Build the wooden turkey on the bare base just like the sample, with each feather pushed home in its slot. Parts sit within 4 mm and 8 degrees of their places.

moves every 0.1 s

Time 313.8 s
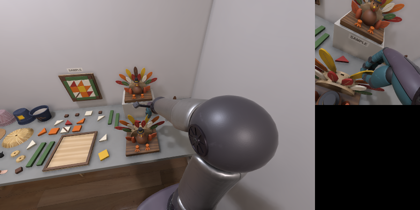C540 R487628375479597507491491599000t514539624i525551625m506554625r490543556l478541551e525533274 E480540

Rt500497500i501503500m499503500
Rt500495500i502506501m499505500
Rt501493500i501510500m500508500r500498504l500499503
Rt501495501i499508500m501506501
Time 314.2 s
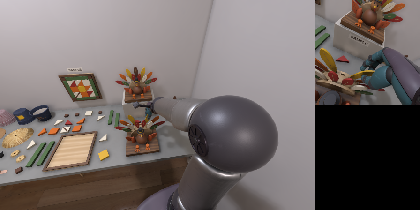C540 R485627373479597507492492599007t514535624i527556626m504558625r490543556l478541551e523532271 E480540

Rt501498500r500498507l501498506
R503495500i497502500m501500500r500500504l500499503
R506487500i498500500m501500500r500500504
R513478505t500499500i499501500m501501500l500500502
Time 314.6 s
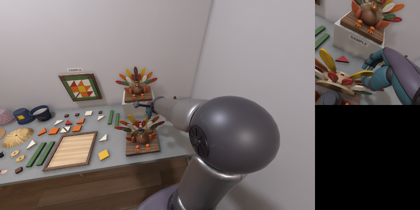C540 R486626373479597507491491599016t515531624i524562625m506562625r490541563l478539556e524532270 E480540

R521472514500499499500r500500502
R529475527500499497500r500500502
R536483541500498496500l501500502
R541492551500499495500r500499501
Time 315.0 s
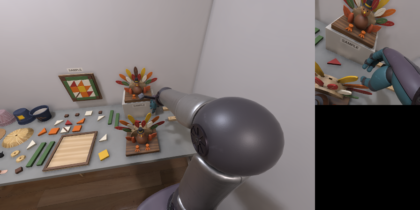C540 R493618380481598506490492599018t515530624i524563625m506563626r490541566l478539558e524532272 E480540

R544497556501498495500
R544499558501498494500
R544500558501498494500
R544501558501499494500
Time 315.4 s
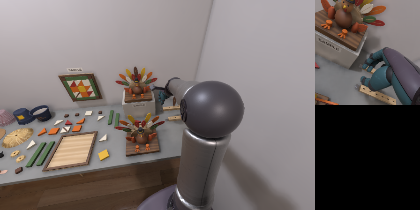C540 R509619400487599506487492599018t515530624i524563625m506563626r490540566l479539559e524535289 E480540

R544503558501499494500
R544507558501498495500
R543511557501498495500
R542516556501498495500
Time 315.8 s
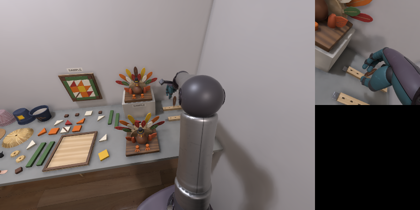C540 R523621419493600506485493599018t515530624i524563625m506563626r490540566l479539559e527542306 E480540

R541519554501499494500
R534522545501499495500
R524525531
R513522516
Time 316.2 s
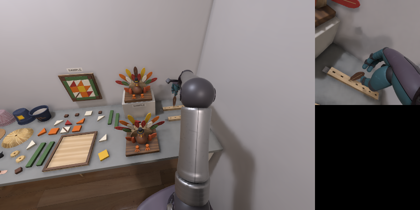C540 R534628435498600506483493598018t515530624i524563625m506563626r490540566l479539559e531551321 E480540

R506514506
hold
hold
R500500499
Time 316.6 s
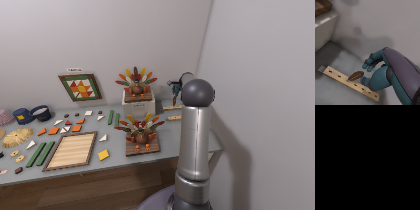C540 R536631437498600507483493598018t515530624i524563625m506563626r490540566l479539559e532553324 E480540

hold
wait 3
R499499499
hold
hold
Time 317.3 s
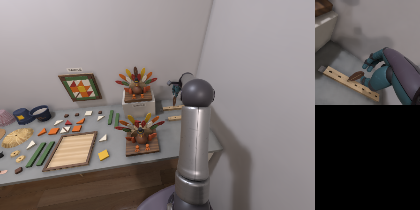C540 R535631437499600507483493598018t515530624i524563625m506563626r490540566l479539559e532553324 E480540

hold
R500504501500500499500
R500510503
R499518503e496508510
R499523502
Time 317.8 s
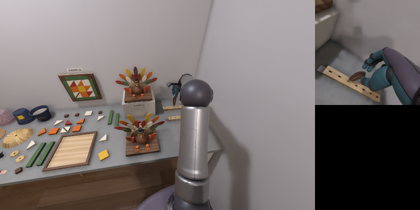C540 R535635438499600507483493598018t515530624i524563625m506563626r490540566l479539559e531554325 E480540

R500524500
R500521499
R501515499
R500508499
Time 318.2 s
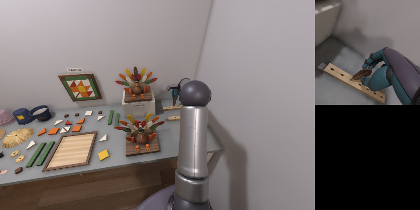C540 R535642438499600507483493598018t515530624i524563625m506563626r490540566l479539559e532556327 E480540

hold
hold
Rt500504500i500495500m500494500
hold
Ri500495500m500494499
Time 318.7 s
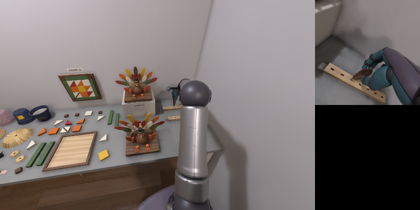C540 R535642438499600507483493598011t515533624i524560625m506559626r490540566l479539559e532556327 E480540

Rt500503500i500495500m500494499
Rt500503500i500495500m500495500
Rt500503500i499495500m500496500
Rt500504500i499495500m500496500
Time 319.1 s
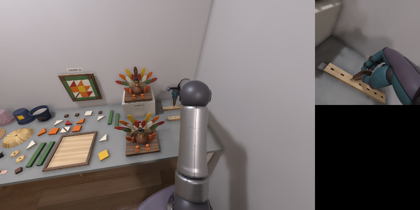C540 R535642438499600507483493598003t515536624i524554626m506553625r490540566l479539559e532556327 E480540

Rt500501500i499499500m500499500
Rt501506498i499497498m500497498r500500499l500500499
Rt501512495i499495497m499495497r500500497l500500497
R500499499t501515494i499493497m499494496
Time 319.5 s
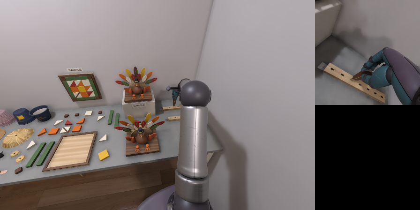C540 R535642438499600507483493598000t515537624i523553625m506552625r490540565l479539558e532556327 E480540

R500495499t501514495r500500497l501500497
R500490499m500493497r500500497l501501498
R500485499r500500497l501501498
R500482499r500500497l500500498
